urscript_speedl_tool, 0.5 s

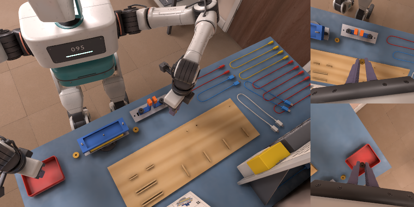R -347 840 142, 0 100 1, -97 0 24, 18. L 135 783 376, 2 100 0, 61 -1 80, 18. Base. Camera 923, 7 89 45, 100 -8 0

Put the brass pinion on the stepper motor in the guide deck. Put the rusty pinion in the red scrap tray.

speedl(in_tool([0.000, 0.001, 0.016, 0.00, 0.00, 0.00]), a=5) # right
rq_move(234) # right
speedl(in_tool([0.157, -0.228, -0.002, 0.01, 0.00, 0.37]), a=5) # left
rq_move(235) # left
set_base([0.000, 0.000, 0.000])
